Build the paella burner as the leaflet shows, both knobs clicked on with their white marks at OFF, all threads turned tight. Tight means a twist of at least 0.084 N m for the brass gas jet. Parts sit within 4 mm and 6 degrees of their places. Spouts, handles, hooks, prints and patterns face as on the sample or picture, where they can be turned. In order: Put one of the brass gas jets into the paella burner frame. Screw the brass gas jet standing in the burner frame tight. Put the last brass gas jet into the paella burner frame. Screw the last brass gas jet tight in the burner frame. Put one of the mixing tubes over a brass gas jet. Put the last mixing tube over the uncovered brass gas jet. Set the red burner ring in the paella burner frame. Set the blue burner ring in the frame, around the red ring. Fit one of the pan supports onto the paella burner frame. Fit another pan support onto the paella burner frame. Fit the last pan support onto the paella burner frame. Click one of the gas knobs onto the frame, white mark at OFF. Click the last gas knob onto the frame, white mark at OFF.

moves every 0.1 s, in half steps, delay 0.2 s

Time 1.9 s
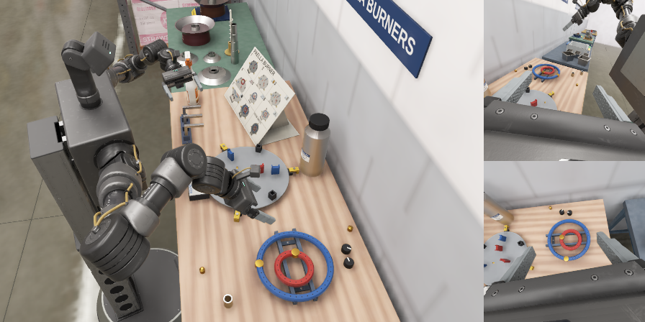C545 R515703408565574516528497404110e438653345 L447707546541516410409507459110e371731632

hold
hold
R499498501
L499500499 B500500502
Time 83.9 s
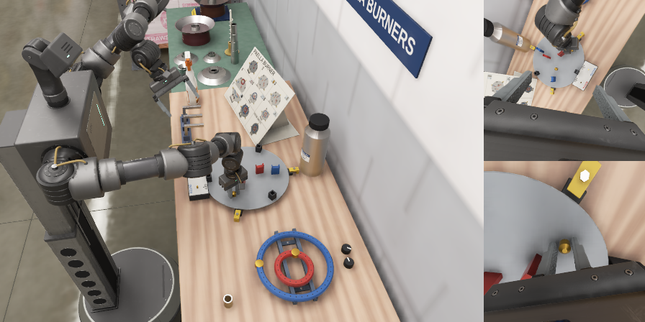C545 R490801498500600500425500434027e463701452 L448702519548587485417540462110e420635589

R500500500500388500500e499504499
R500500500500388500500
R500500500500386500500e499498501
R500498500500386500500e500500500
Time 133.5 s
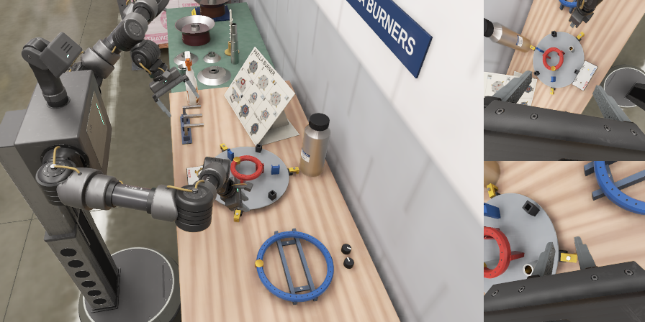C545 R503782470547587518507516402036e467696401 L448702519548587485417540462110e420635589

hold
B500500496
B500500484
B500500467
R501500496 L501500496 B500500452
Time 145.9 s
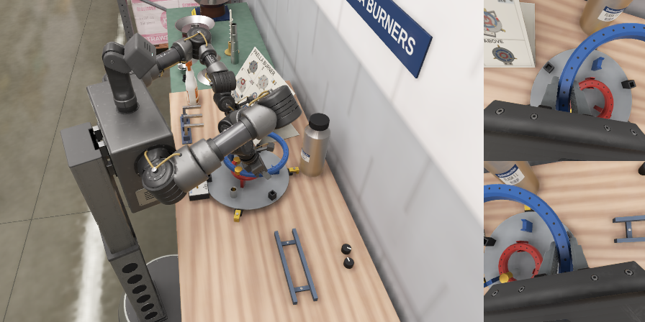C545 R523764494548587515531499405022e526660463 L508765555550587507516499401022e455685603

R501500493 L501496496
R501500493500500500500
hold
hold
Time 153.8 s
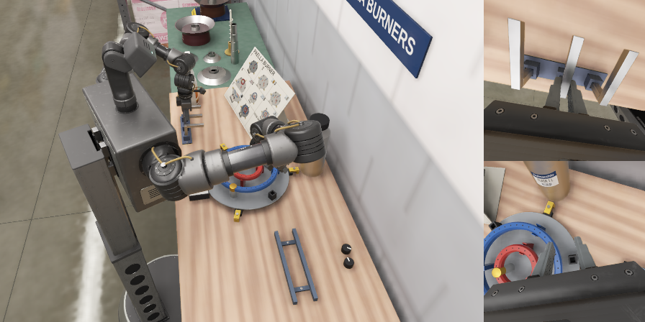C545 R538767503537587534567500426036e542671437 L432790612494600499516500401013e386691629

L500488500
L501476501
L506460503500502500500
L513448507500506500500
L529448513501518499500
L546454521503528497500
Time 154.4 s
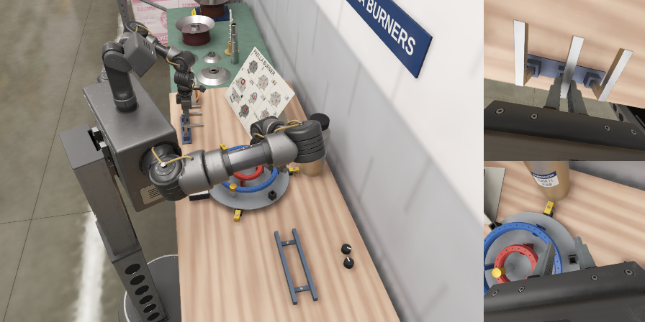C545 R538767503537587534567500426036e542671437 L432786612494600499516500401013e385689629

L558464514501536499500e548474496
L567470505500540500500e561472494
L571474493499544499500e566470491
L572478483500544497500e570466487
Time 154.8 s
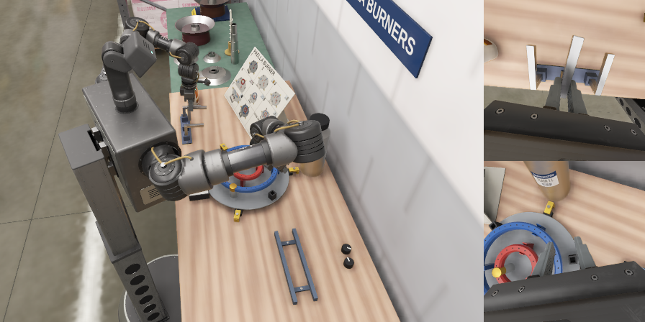C545 R538767503537587534567500426036e542672437 L440777615495600500499500400013e390684629

L569482474501542499500e573468484
L567484467501542499500e573476481
L567484464499542499500
L567486462499544499500
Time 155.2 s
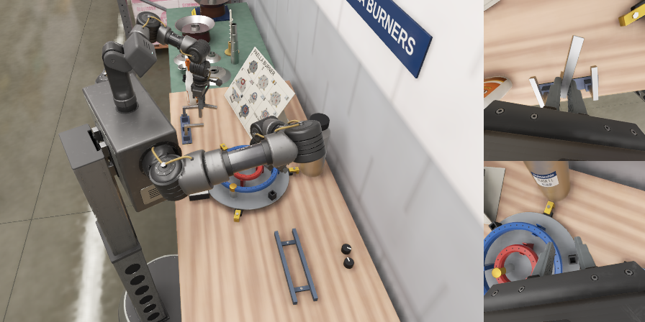C545 R538767503537587534567500426036e542671437 L454773613496600501470500405013e404678627

L564488459499544499500
L564490456499544499500
L564490456499544499500
L563490455499542499500
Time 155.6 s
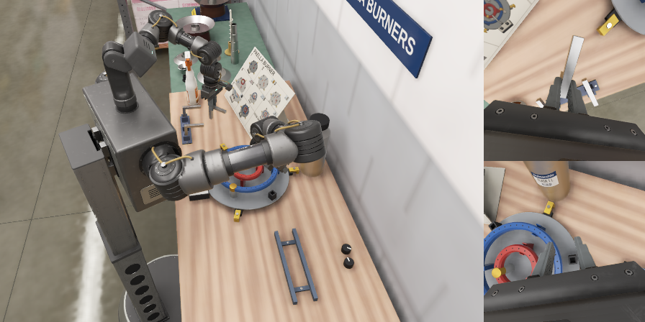C545 R538767503537587534567500426036e542671437 L467770605497600502444500417013e417676622

L562492452499542499500
L562492452499542499500
L560494452499542499500e560488460
L558496450499544499500
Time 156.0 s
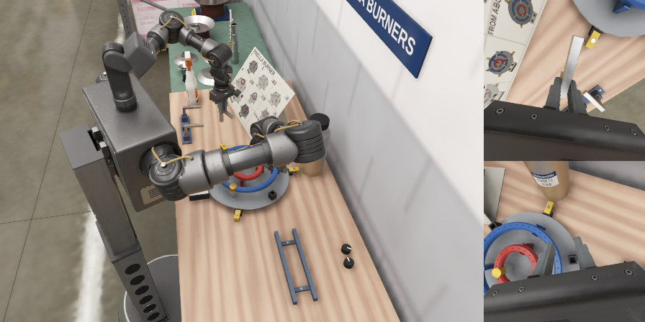C545 R538767503537587534567500426036e542671437 L479769596498600502422499437013e430674616

L558496450500544497500
L560496449499542499500
L557498449499542499500
L557500449499542499500
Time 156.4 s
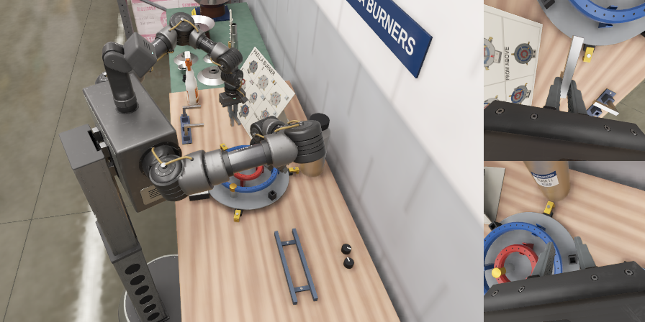C545 R538767503537587534567500426036e542672437 L491768587499600502407500463013e441673608

L558500448499544499500
L558502448500544500500
L555506448500544500500
L552512448500542500500
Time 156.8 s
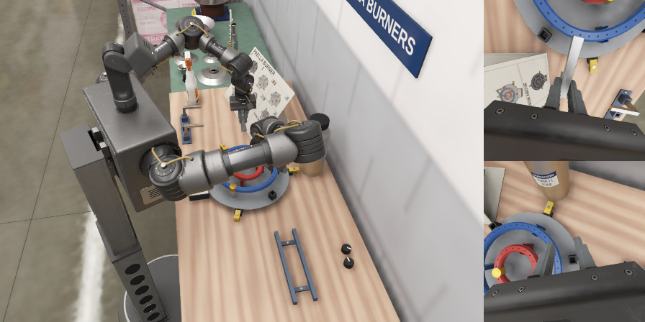C545 R538767503537587534567500426036e542672437 L502768577500600501400500492013e452672599

L550518451499540499500
L544522456499538499500
L532522470499530499500
L518518481500520500500
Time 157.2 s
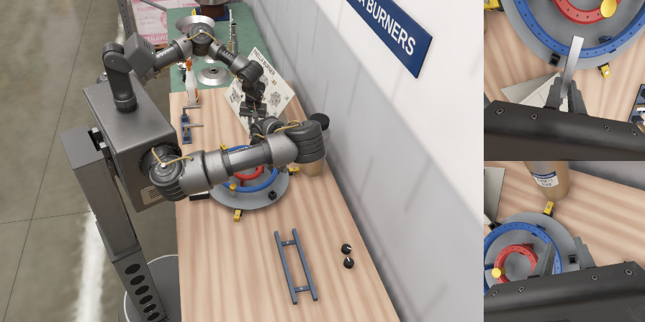C545 R538767502537587534567500426036e542672437 L513771566500600500402500520013e462674587

L507510493500510500500
hold
L500498500
hold
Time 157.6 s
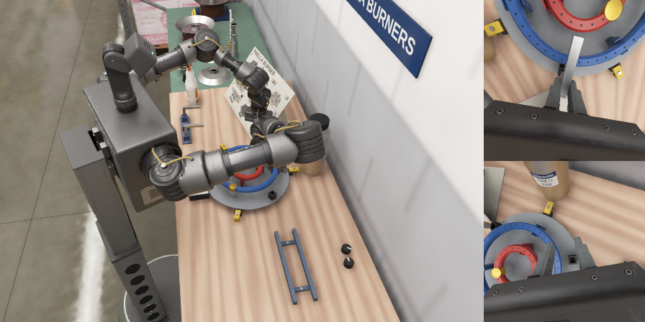C545 R538767503537587534567500426036e542672437 L518774562500600500407500536013e466677581

hold
L500500500
L500504500
L499508501
L499512501
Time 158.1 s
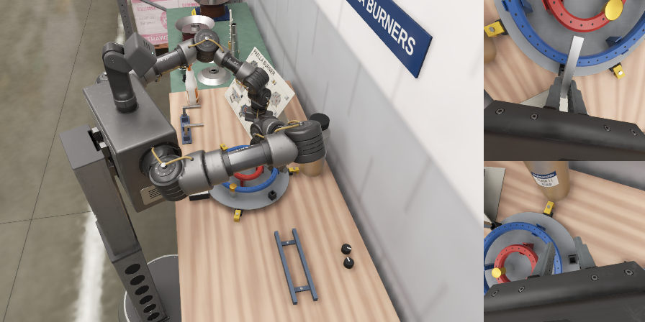C545 R538767503537587534567500426036e542672437 L518774562500600500407500536013e466677581

L500516500
L500518500
L500514500
L500510500
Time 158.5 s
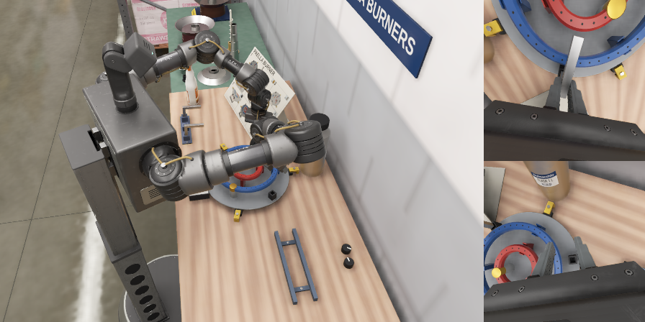C545 R538767503537587534567500426036e542672437 L518777562500600500407500536013e466678581

hold
hold
hold
L500502500
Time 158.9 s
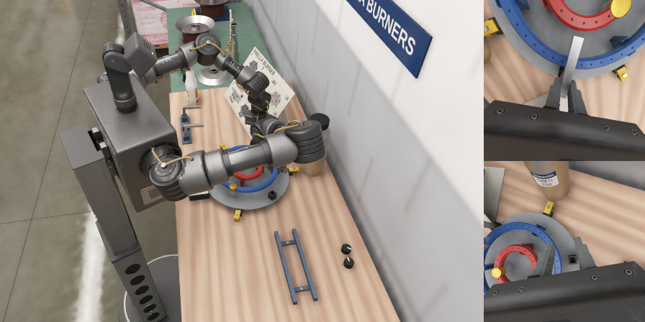C545 R538767503537587534567500426036e542672437 L518779562500600500407500536013e467680581

L500510500
L500518500
L499524499
L499522499
L499516499
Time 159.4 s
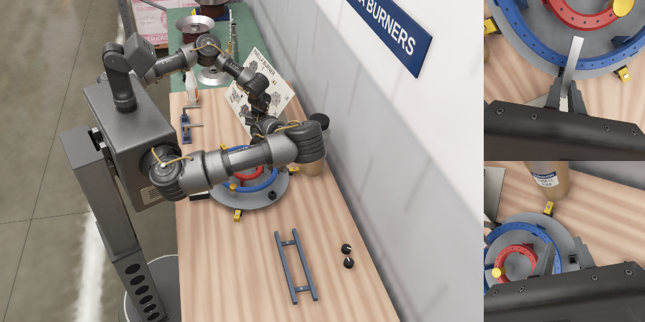C545 R538767503537587534567500426036e542672437 L518781562500600500407500536013e467682581

L500506500
L500502500
hold
hold
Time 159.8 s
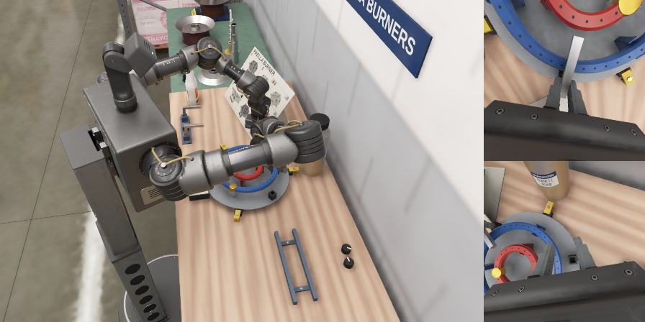C545 R538767503537587534567500426036e542672437 L518785562500600500407500536013e467684580

L500500500500500500527
hold
hold
hold
hold
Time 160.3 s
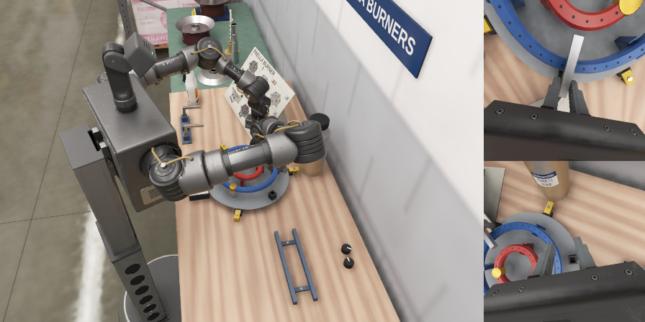C545 R538767503537587534567500426036e542672437 L518785562500600500407500536025e467684580

hold
R503500491500502500500 L500496500
R511498477500506500500 L499486501
R527496451499514501500 L497476503499496501500
R542496424499522501500 L494466503499488501500
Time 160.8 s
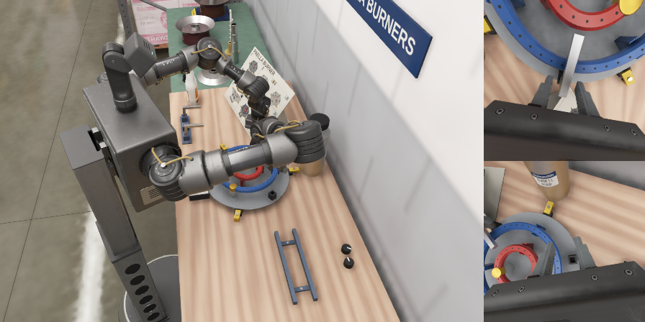C545 R538767502537587534567500426036e542672437 L518785562500600500407500536040e467684580

R553496401499526501500e504490415 L490466504500478503500
R558496390499530501500e502496400 L486470509500468503500
R561494387500532500500e499516385 L482476513502462504500
R562498385500532500500e493526383 L479482519502458504500
